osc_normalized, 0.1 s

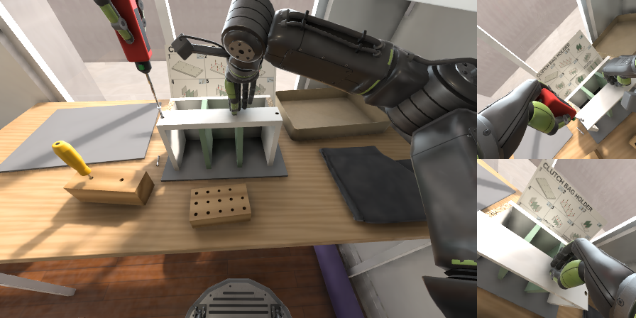R 511 12 203, 1 1 -100, 100 7 2, 3, tips 16 39 122, 21 56 124, 5 58 124, -13 62 121, -28 64 109. L 492 201 377, 1 -4 -100, -98 19 -1, 33, tips 26 -23 124, 18 -74 126, 3 -69 125, -12 -61 120, -27 -66 109. Base. Head 0 47. Camera 98 1 455, 68 0 -73, 0 -100 0

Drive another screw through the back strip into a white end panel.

[0.001, 0.000, -0.003, 0.000, 0.000, 0.000, 0.76, 0.000, 0.000, 0.000, 0.000, 0.000, 0.000, 0.000, 0.000, 0.000, 0.000, 0.000, 0.000, 0.000, 0.000, 0.000, -0.001, 0.001, -0.003, 0.000, 0.000, 0.000, 0.64, 0.000, 0.000, 0.000, 0.000, 0.000, 0.000, 0.000, 0.000, 0.000, 0.000, 0.000, 0.000, 0.000, 0.000, 0.000, 0.000, 0.000, 0.000, 0.000, 0.000]
